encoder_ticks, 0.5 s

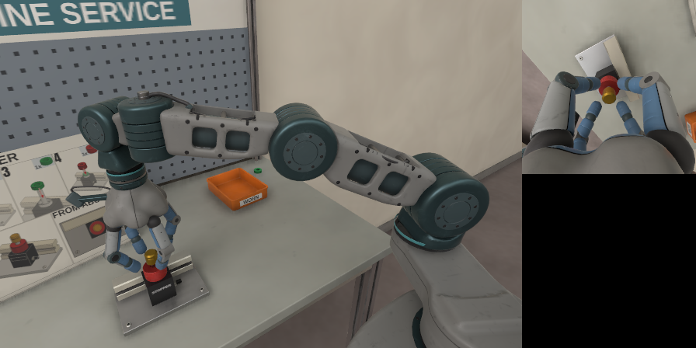R joints 31 -92 57 34 29 89 104, 482 350 117, 0 -1 -100, 32 -95 1, 46, tips 0 -33 157, 33 0 158, 0 33 158, -33 0 158. Torso joints 582. Base. Camera -12 397 515, 75 -46 -47, -54 -84 -4
2401,997,2696,2431,2373,3066,3233,46,0,-33,157,33,0,158,0,33,158,-33,0,158,582,0,0,2048

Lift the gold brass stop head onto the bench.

2399,1000,2694,2433,2373,3066,3232,25,0,-21,157,21,0,158,0,21,158,-21,0,158,582,0,0,2048
